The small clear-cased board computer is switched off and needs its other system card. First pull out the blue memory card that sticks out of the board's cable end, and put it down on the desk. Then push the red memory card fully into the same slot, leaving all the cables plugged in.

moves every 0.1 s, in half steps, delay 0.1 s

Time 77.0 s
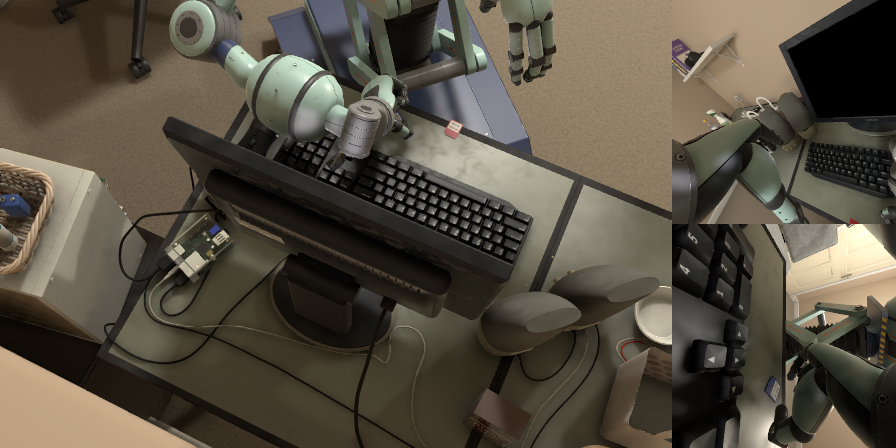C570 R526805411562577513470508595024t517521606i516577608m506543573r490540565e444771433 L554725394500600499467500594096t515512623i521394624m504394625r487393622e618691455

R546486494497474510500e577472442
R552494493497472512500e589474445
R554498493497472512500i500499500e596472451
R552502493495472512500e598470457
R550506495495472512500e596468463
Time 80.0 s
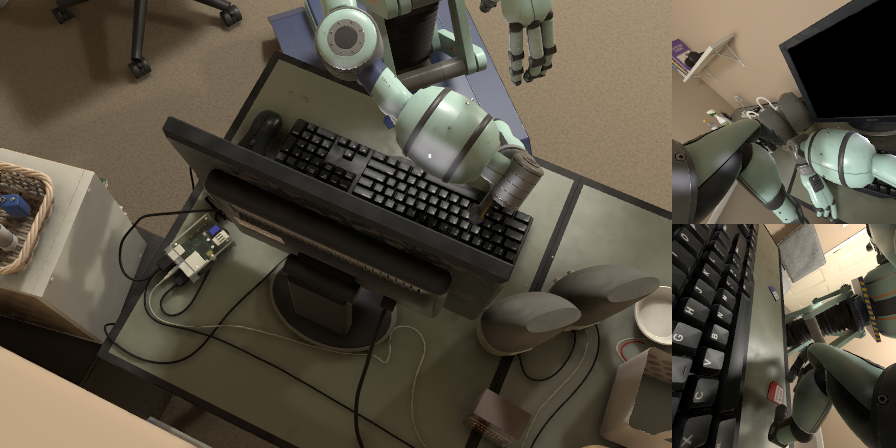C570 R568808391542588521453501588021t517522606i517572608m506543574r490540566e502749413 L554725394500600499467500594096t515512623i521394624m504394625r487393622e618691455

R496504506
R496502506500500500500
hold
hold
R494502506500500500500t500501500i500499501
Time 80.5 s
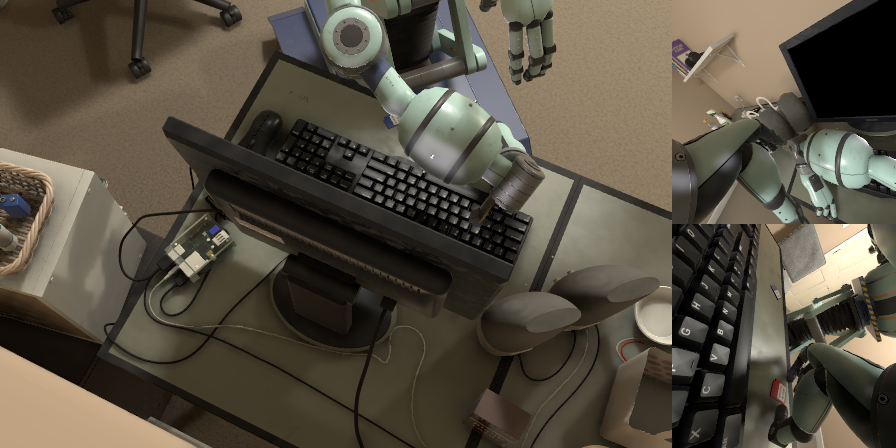C570 R568809391542588522452501588021t517522606i517572607m506543574r490540566e503749413 L554724394500600499467500594096t515512623i521394624m504394625r487393622e618691455

R494502504502500502500t501505500i501496501
hold
Ri501495500
Rt500502500i500495500
hold
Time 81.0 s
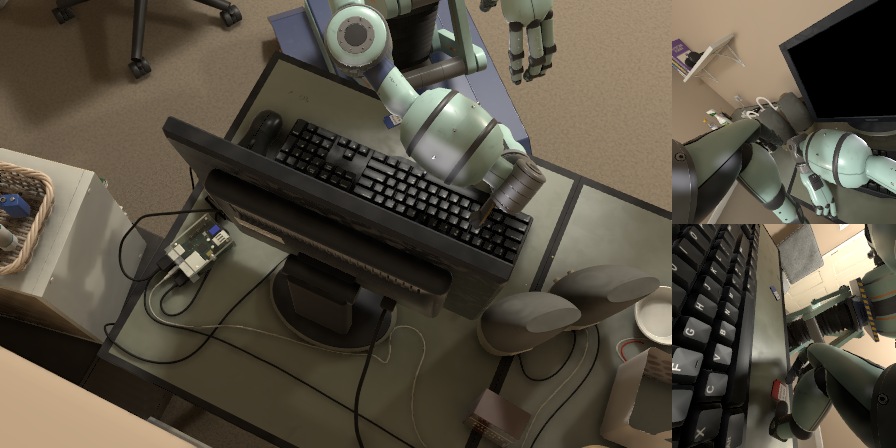C570 R568809390541588523452499588014t517526606i517567607m507543574r490540566e505749413 L554725394500600499467500594096t515512623i521394624m504394625r487393622e618691455

Rt500502500i500496501
Rt500502500i500496501
Rt500503500i500496501
Rt500503500i500496501
Rt500501500i500499500
R496502508t501503498i501496498m500500498r500500498
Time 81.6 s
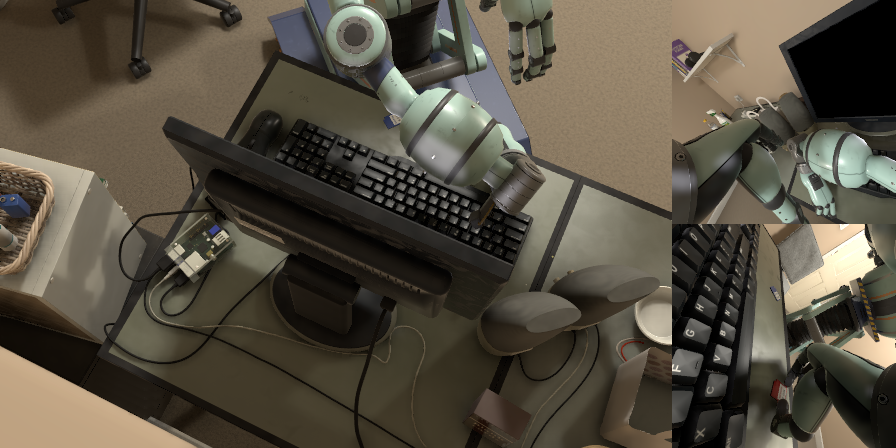C570 R568808390541588523452499588010t517529607i518564608m507543574r490540566e505749413 L554724394500600499467500594096t515512623i521394624m504394625r487393622e618691455

Rt501505497i501494497m500500497r500500497
Rm500500497
Rt500506498i501493498m500500497r500500497
R496494508m500500497r500500497
R496488508m500500497
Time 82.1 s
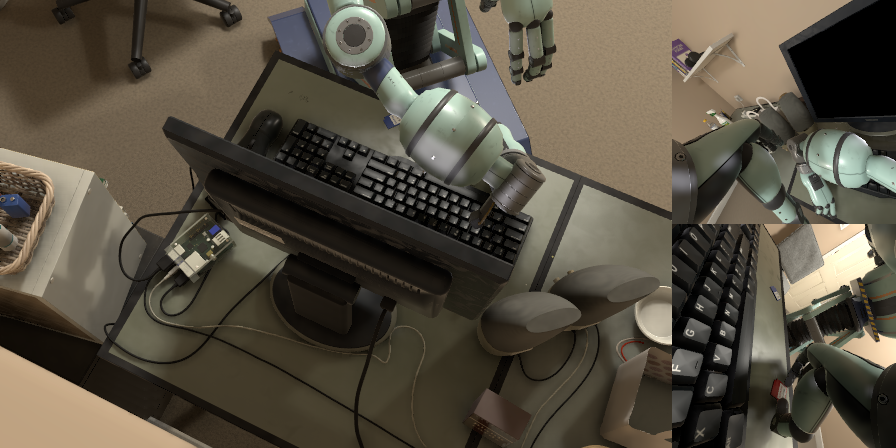C570 R568808390541588523452500588010t518529606i518564608m507543570r490540562e504749413 L554725394500600499467500594096t515512623i521394624m504394625r487393622e618691455

R496482506t500505498m500500497r500501497
R496478506t500503498i501496498m500500497
R491470511t500502499
R487464513m500501499r500501499
R488476509r500501500
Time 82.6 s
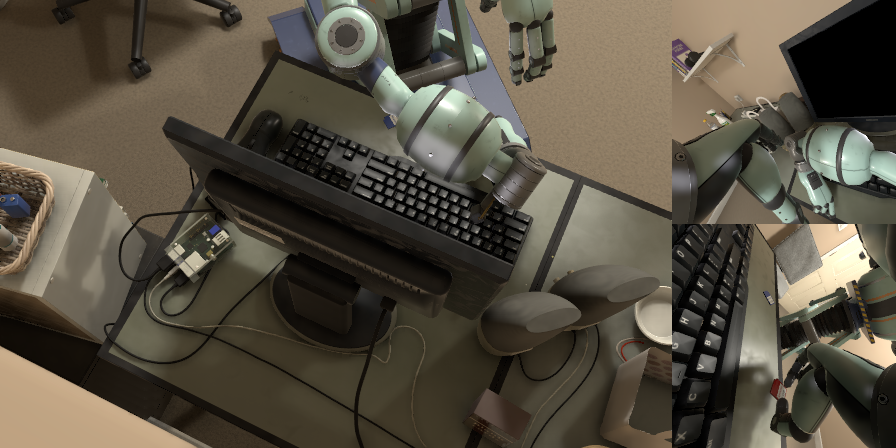C570 R567803391541588522452500588009t518529607i518563608m507544566r490541558e502748412 L554725394500600499467500594096t515512623i521394624m504394625r487393622e618691455

Rr500500501
R498498506
hold
hold
hold
R497498510500516500500e500500500
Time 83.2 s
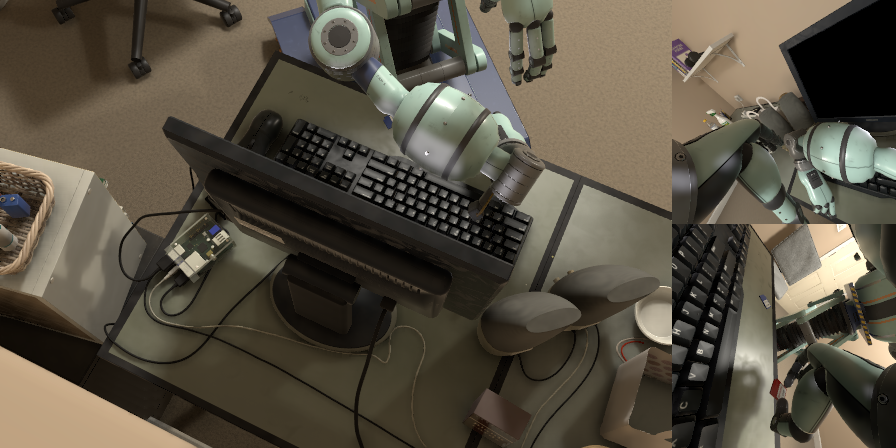C570 R566801391541588523452500588009t518529607i518563608m507544566r490541559e499747412 L554725394500600499467500594096t515512623i521394624m504394625r487393622e618691455

R497500512500532500500e476506497
R493502512500538500500t500503499i500498500m500500501
R493500514500538500500t500503499i500498500
R495502514502536500500t500502501i500499502m500499508r500499507
R497500512502536498500t500504501i500497501
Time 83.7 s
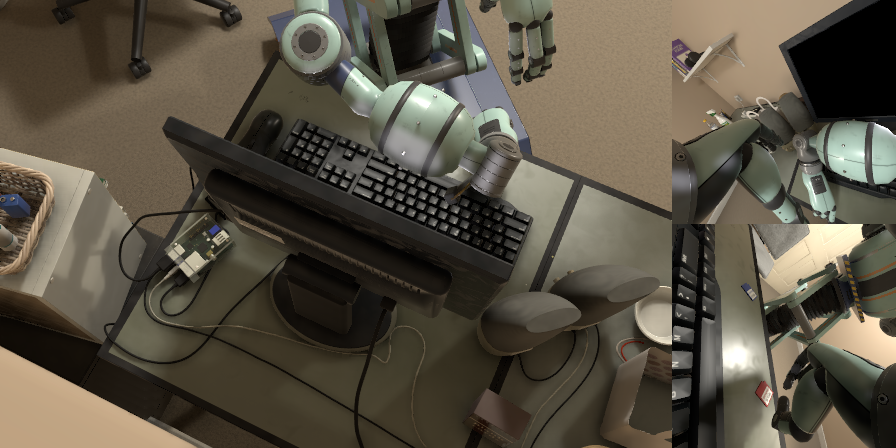C570 R566802393545589510480500598003t518533605i519558606m507544567r490541559e485751411 L554725394500600499467500594096t515512623i521394624m504394625r487393622e618691455

R497500512502536498500t500504501i500496501
R497500510500528500500t500504500i500495500
Rt500503500i501495500
Rt500502500
Rt500499500i500504500
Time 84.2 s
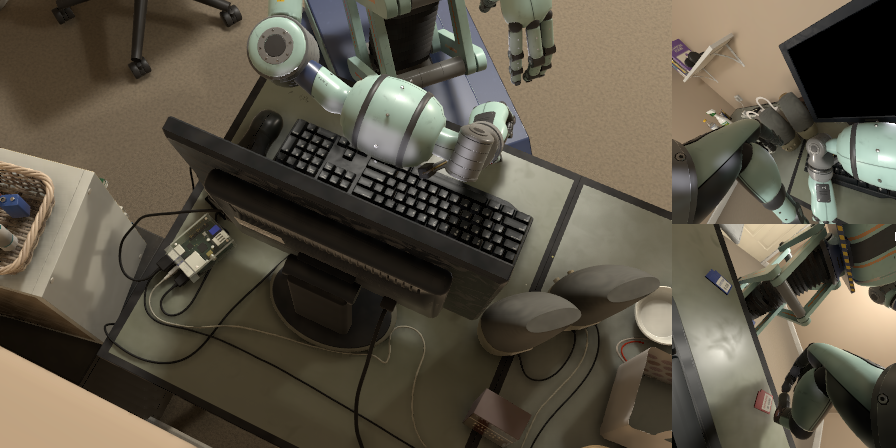C570 R566802394546589499503499600000t518538606i519553608m507543574r490540566e477754412 L554725394500600499467500594096t515512623i521394624m504394625r487393622e618691455

R500502502500494504500t500495500i499509500
R500506500500488508500t500491500i498512500
R502508498499484510500t499490500i498512500
R502510498499482510500t499489501i498511500
R502510498499482510500t499491502i499508500
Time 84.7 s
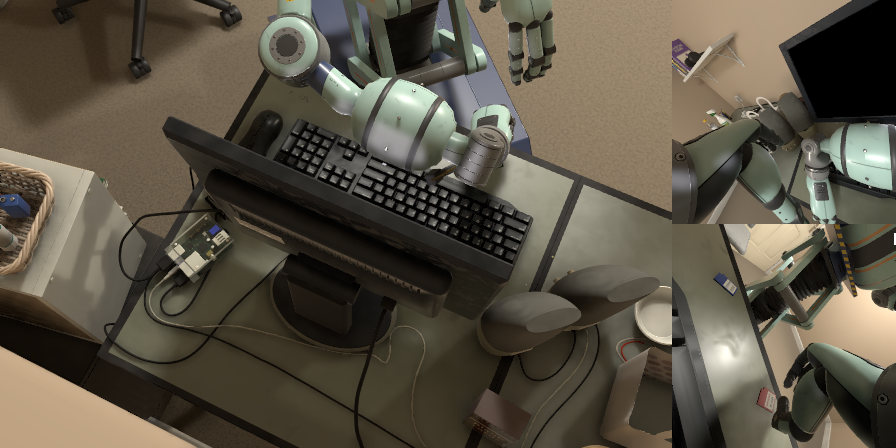C570 R566804394542591503495499600009t517530606i518564608m507543574r490541566e482753412 L554725394500600499467500594096t515512623i521394624m504394625r487393622e618691455

R502510498499484510500t500495500
R500510500500490508500t500498499
R498512504500496504500
R498512504
R498512504
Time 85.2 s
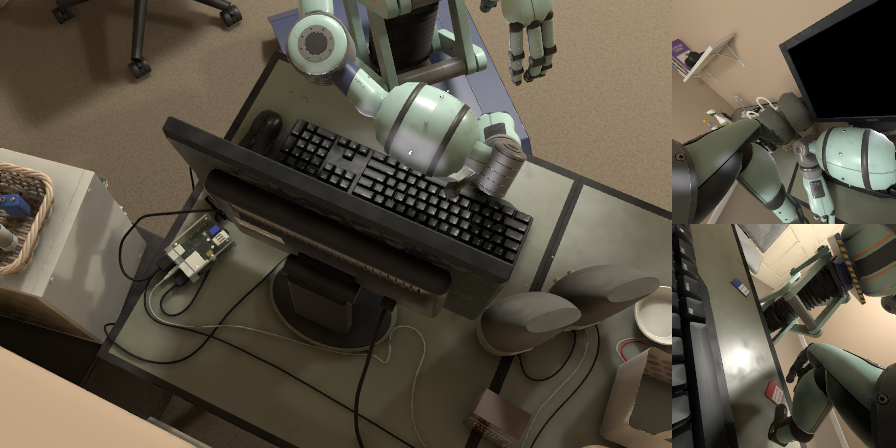C570 R566808393535593508484498599021t517522606i517572608m507543574r490541566e491752412 L554725394500600499467500594096t515512623i521394624m504394625r487393622e618691455

R498508504
R498506504
L500500502
L500500502
hold
R498506504
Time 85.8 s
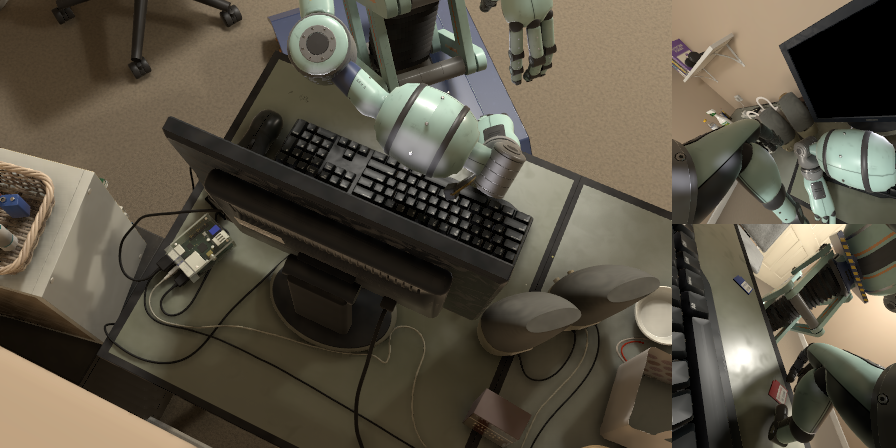C570 R566809393535593507484498599020t517522606i517572607m507543574r490541566e491752412 L554725395500600499467500594096t515512623i521394624m504394625r487393622e618691455

Rt500499501
hold
Rt500500501
Rt500504501i500496501
hold
Rt501504500
Rt501503500i500496501
Ri500496501
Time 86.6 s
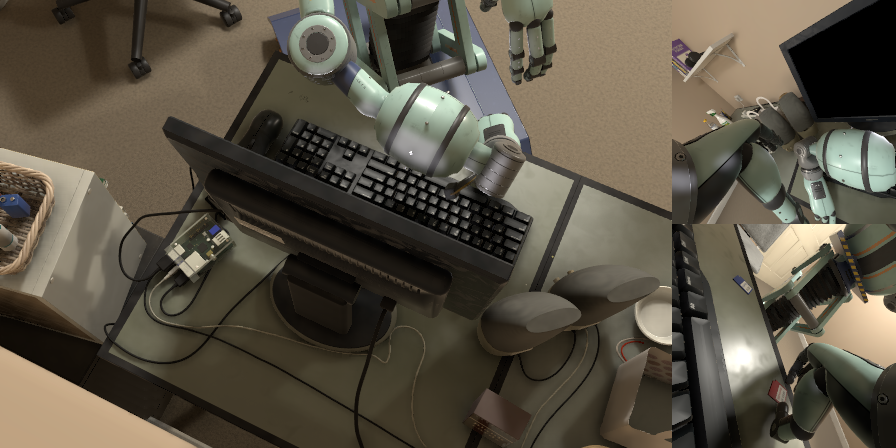C570 R566809393535593507484498599015t516526606i517568607m507543574r490541566e491752412 L554725395500600499467500594096t515512623i521394624m504394625r487393622e618691455

Rt501502500i500496501
Rt501502500i500496501
Rt501503500i500496501
Rt501503500i501496501
Ri500498501
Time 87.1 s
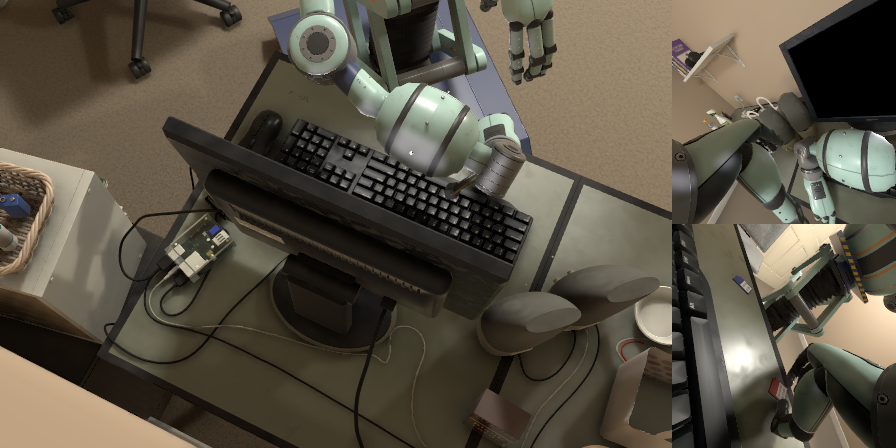C570 R566809393535593507484498599010t517529606i518563607m507543574r490541566e491752412 L554725395500600499467500594096t515512623i521394624m504394625r487393622e618691455

Rt500501500i500499500
Rt500503499i500497499m500500497r500500497
Rt501505498i501495498
R496506502m500500497r500500497
Rt501505498i501493498m500500497r500500497
Rm500500497
Rm500500497r500500497
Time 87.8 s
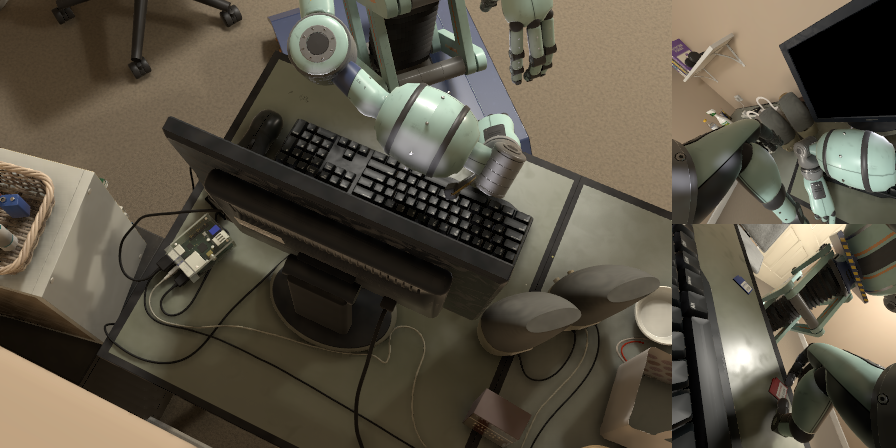C570 R566809393535593507484498599009t517530606i518564607m507544570r490541562e491752412 L554725395500600499467500594096t515512623i521394624m504394625r487393622e618691455

hold
Rm500500497r500501497
hold
hold
R500506508500504500500m500501497r500501498
R503506514500510500500
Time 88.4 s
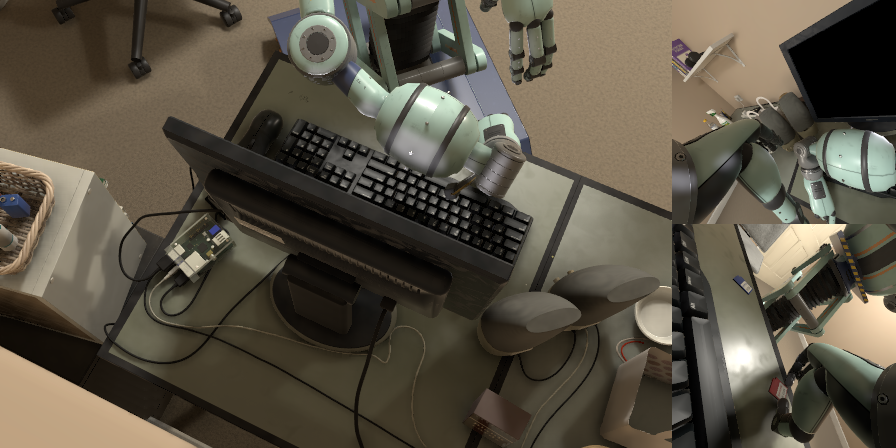C570 R566809393535593507485498599009t517530606i518564607m507544565r490542558e491752412 L554725395500600499467500594096t515512623i521394624m504394625r487393622e618691455

R505506518500512500500
R505504520500512500500
R505504520500514500500
R505504518500512500500
R503504512500508500500
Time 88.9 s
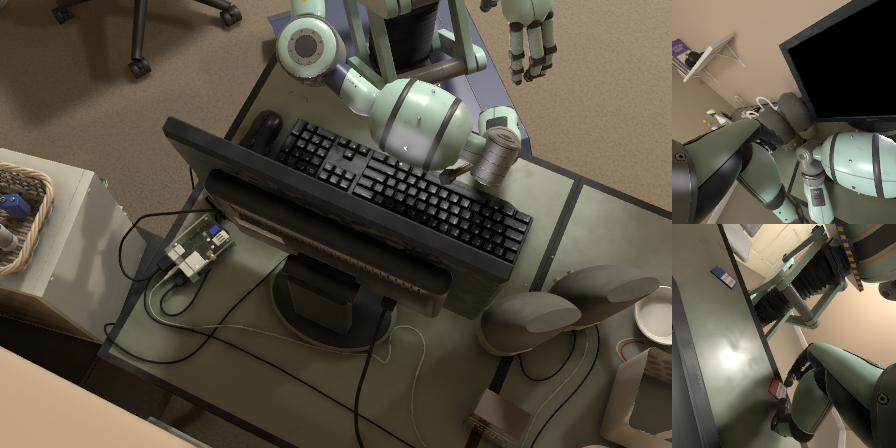C570 R568809397535594503496499600010t517530606i518564607m507545563r490542556e486754413 L554725394500600499467500594096t515512623i521394624m504394625r487393622e618691455

hold
hold
R500506508
R503506510
hold
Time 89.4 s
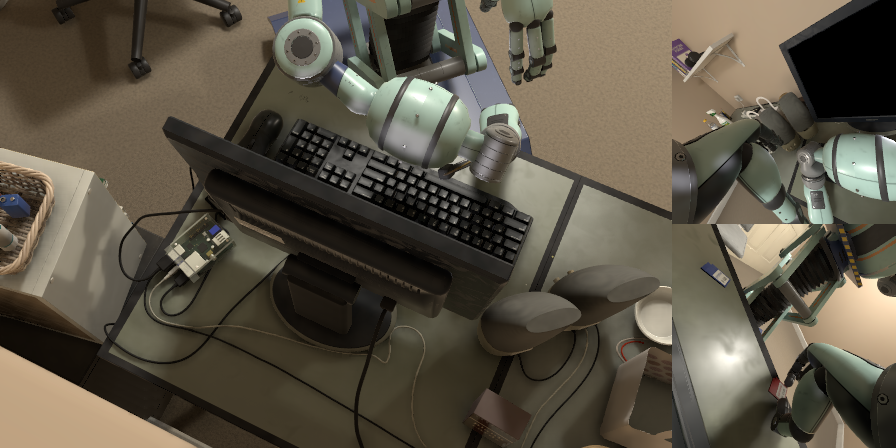C570 R569809397535593502498499600010t517529606i518564607m507545563r490542556e486755413 L554725394500600499467500594096t515512623i521394624m504394625r487393622e618691455

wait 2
Rt500503499i501496499
Rt499500500i500499500
Rt500499500i500501500
hold
Rt501498501i500501500
Rt501497501i500502500
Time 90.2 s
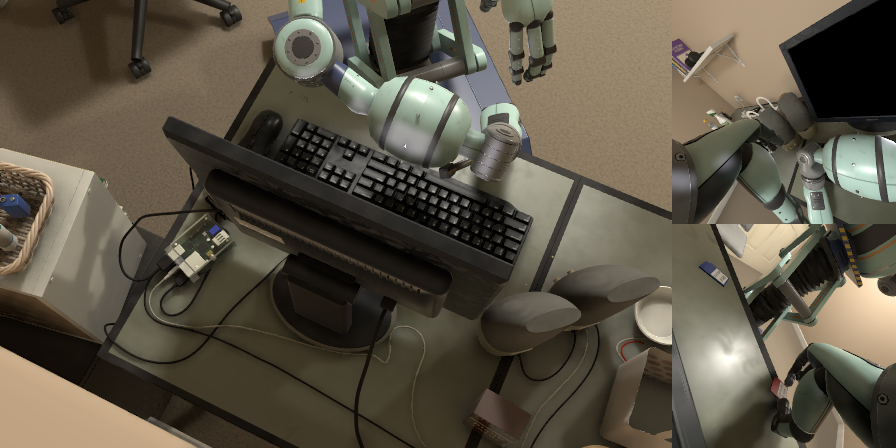C570 R569809397535594502498499600010t517529605i518565607m507545563r490542556e486755413 L554725394500600499467500594096t515512623i521394624m504394625r487393622e618691455

Rt500495502i499503500
Rt500495502
Rt500495502i500502500
Rt500495502
R498504502496500498500
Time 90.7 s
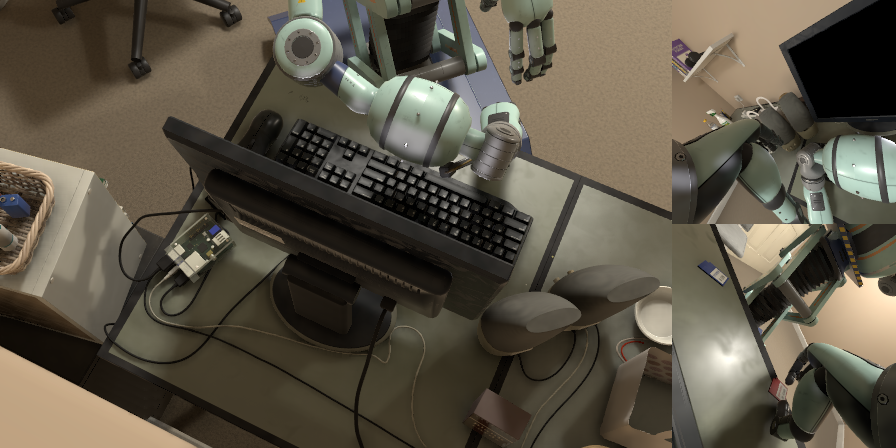C570 R569809398535594502497499600015t516526605i517568607m507545563r490542556e486755413 L554725395500600499467500594096t515512623i521394624m504394625r487393622e618691455

R496504502488498499500t501496502
R496506502482496499500e504492496
R496506502480496499500
R496504500486498501500
R498502502494500500500
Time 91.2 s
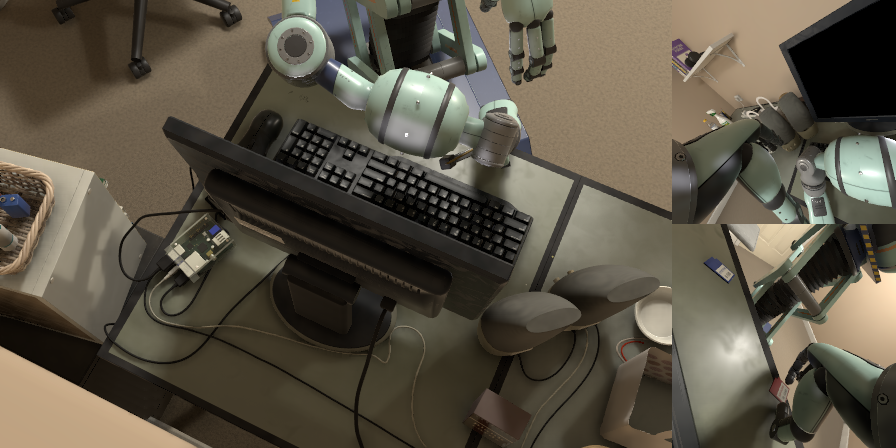C570 R569810398537593491495511599017t516524606i517568607m507545563r490542556e482753412 L554725395500600499467500594096t515512623i521394624m504394625r487393622e618691455

Rt502498502
R498502502
Rt502499502
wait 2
R498504500502500500500t501502500i500497500m499499511r500498510
Rt501505500i500495500
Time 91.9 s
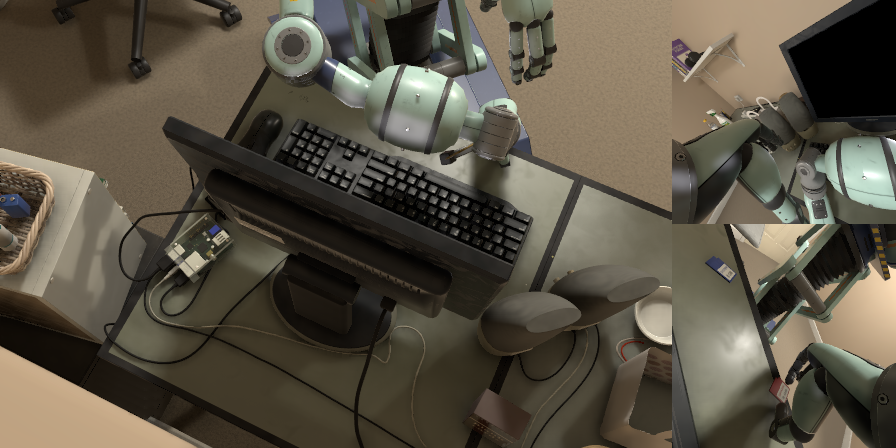C570 R569810397537592489495514599016t517524606i517568607m507544565r490542558e482753412 L554725394500600499467500594096t515512623i521394624m504394625r487393622e618691455

R498504502502500500500
Ri500495500
Ri500495500
Rt501503501
Rt501500500i500499499
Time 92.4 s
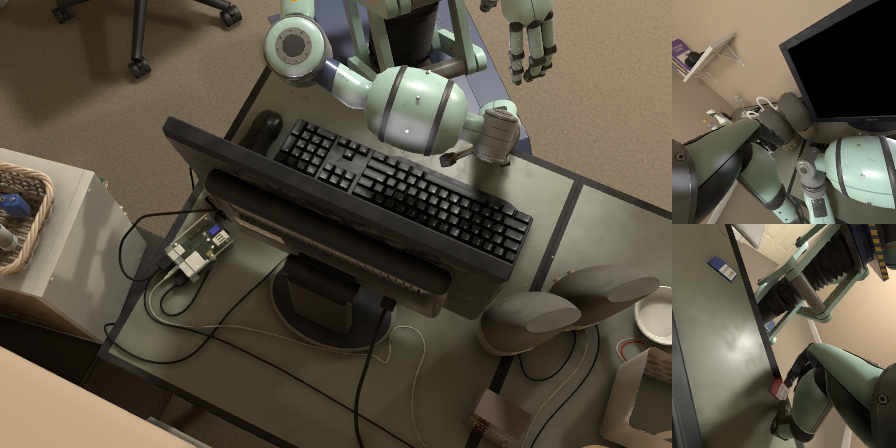C570 R569809397537592490495513599010t516527606i518562608m506543573r490540566e482753412 L554725394500600499467500594096t515512623i521394624m504394625r487393622e618691455

Rt501502499i501497498m500500499r500500498
Rt501505498i501495497m501500497r500500497
hold
Rt502505499i501493498m500500497r500500497
R498498506m500500497r500500497
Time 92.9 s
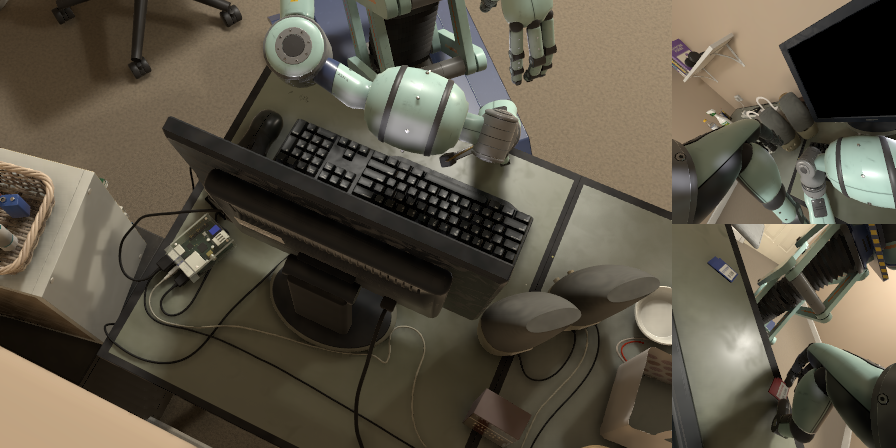C570 R569809397537592490495513599009t516529606i518562607m507543570r490540563e482753412 L554725394500600499467500594096t515512623i521394624m504394625r487393622e618691455

R498492504m500500497
R496486498502502500500t501505497m500500497r500500497
R492480494500506500500t500504497i501496498m500500497
R480478491500512500500t499502497i500498499m500500497r500501497
R467482490500520500500t499501498m500501498
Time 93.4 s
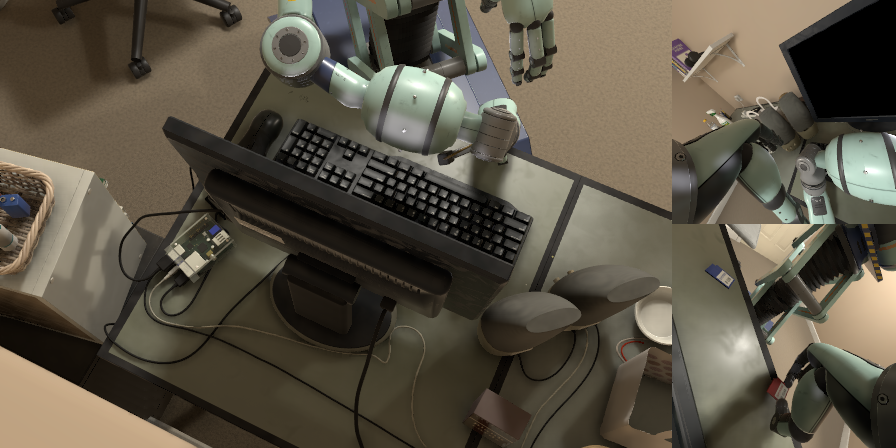C570 R567806396536593489499513599009t518529607i518562607m506543566r490541559e479752411 L554725394500600499467500594096t515512623i521394624m504394625r487393622e618691455

R457486490500526500500m500501500r500501499
R456490492500528500500r500501501
R472494497500518500500m500500502
R490498503
hold
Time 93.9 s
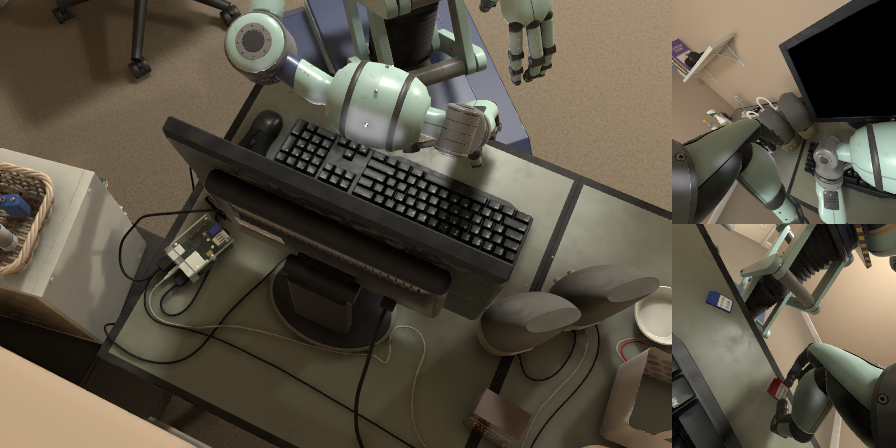C570 R558804393533593482517513598010t517529607i518562607m506544566r490542559e468752413 L554725394500600499467500594096t515512623i521394624m504394625r487393622e618691455

hold
hold
hold
R480496509500502498500
R461494514500504498500
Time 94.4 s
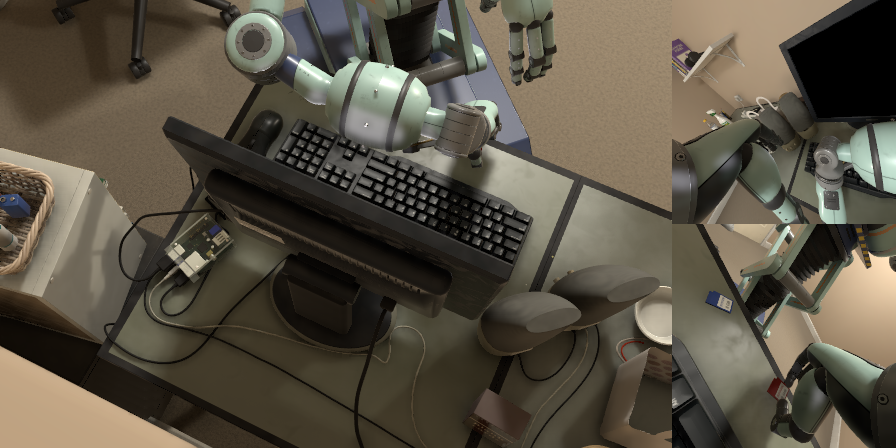C570 R557804394533593482517512598010t517529607i518562607m506544567r490542559e466752413 L554725394500600499467500594096t515512623i521394624m504394625r487393622e618691455

R447494517500504498500e456496510
R439494521500504498500
R435492521500504498500
R437492521500504498500
R445494519500504498500
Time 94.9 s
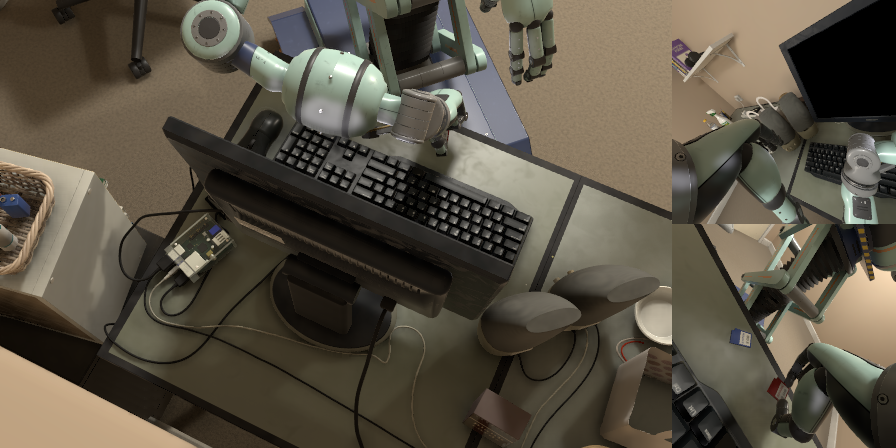C570 R541802399535592480522513597010t517529607i518562607m506544567r490542559e448750418 L554725394500600499467500594096t515512623i521394624m504394625r487393622e618691455

R455496516500504498500
R474496509
hold
hold
hold
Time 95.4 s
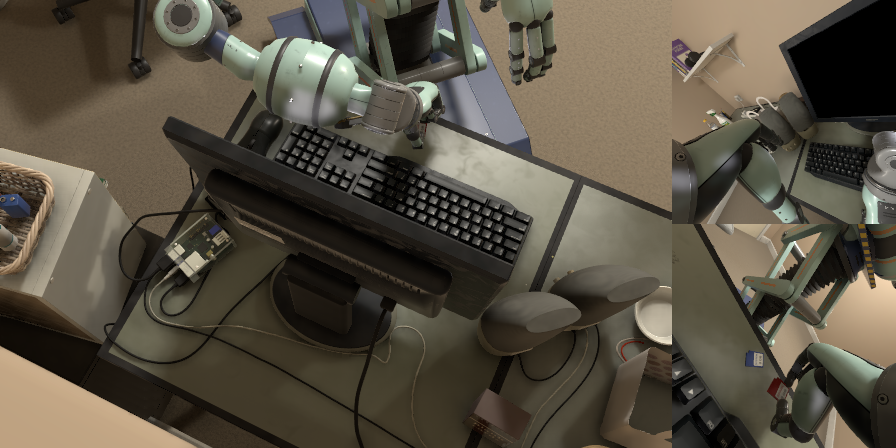C570 R535802401535591480524512596010t517529607i518562607m506544567r490542559e442749422 L554725394500600499467500594096t515512623i521394624m504394625r487393622e618691455

hold
hold
R476490509500502496500
R451480515498504492500
R433472519497506490500
R423468522497508490500
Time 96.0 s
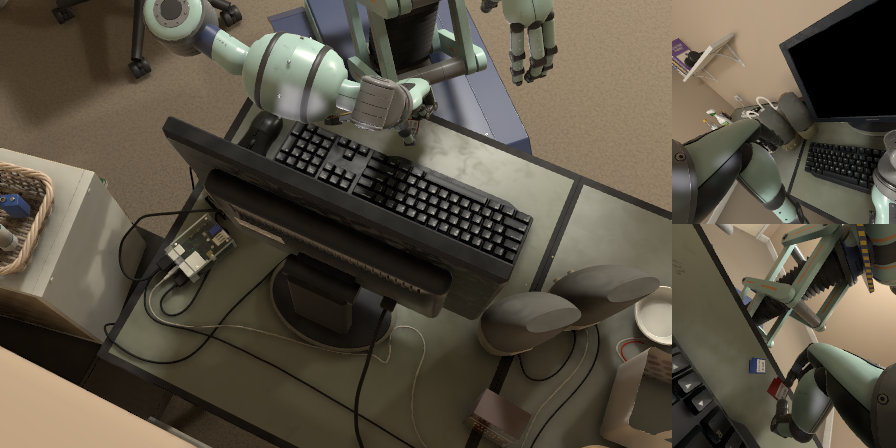C570 R530800402537590479525512596010t517529607i518562607m506544567r490542559e436748425 L554725394499600500467500594096t515512623i521394624m504394625r487393622e618691455

R411466525497508488500
R405464527497508486500
R403462525495510486500t499503498
R401462523495512486500m500500499
R401462515495516488500m500500498r500500499
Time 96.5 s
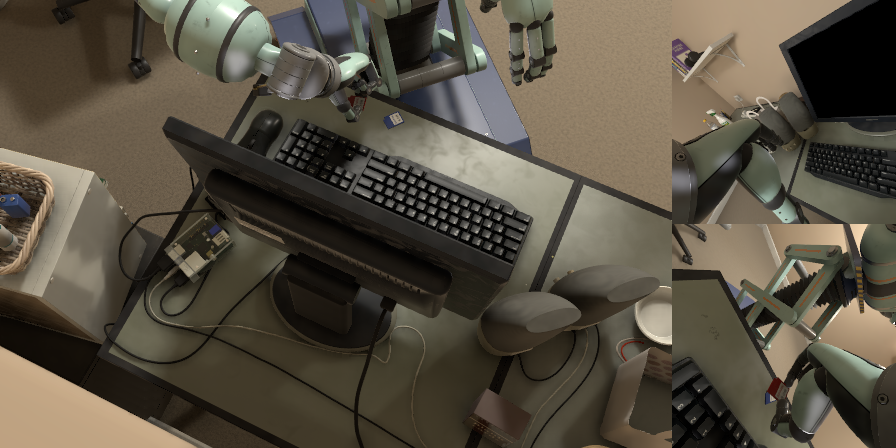C570 R504789409546584471536512593009t517529607i518562607m506544567r490542559e408731450 L554725394500600500467500594096t515512623i521394624m504394625r487393622e618691455

R400466505495522490500t500503497i501496499
R405470491496530492500t500502498i500497500
R413474480496534494500t500501498e481462555
R423480476496534496500t500502498i500496499
R428482472496534498500t500501498m500500501
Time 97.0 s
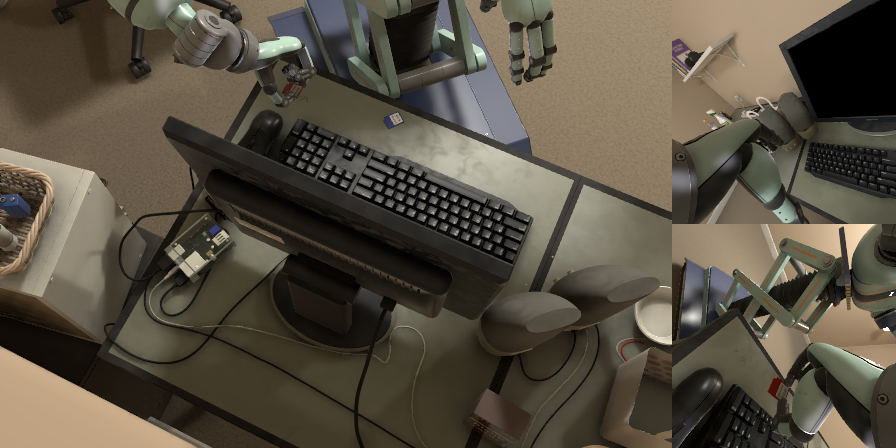C570 R481781407544579458557512581009t517529606i518563608m506544565r490542558e400714469 L554725394500600499467500594096t515512623i521394624m504394625r487393622e618691455

R432484471496536500500r500500501
R432484469494536498500i501496499
R432484471494536498500m500500501
R434482469496536498500
R436484465496536498500
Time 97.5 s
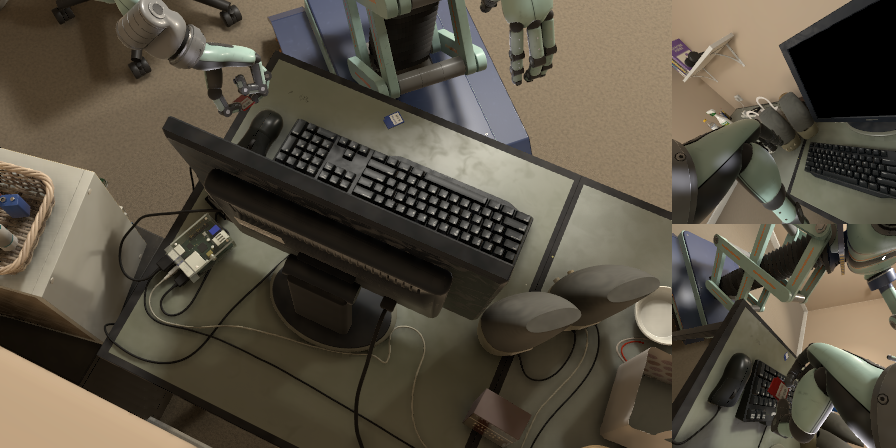C570 R460777397526576441583514554010t517529606i518563609m506544566r490542559e399706483 L554725394500600499467500594096t515512623i521394624m504394625r487393622e618691455

R436486461494536498500
R439488453494536500500
R441488441496536502500
R448490427496534502500i500496498
R454494414494534502500
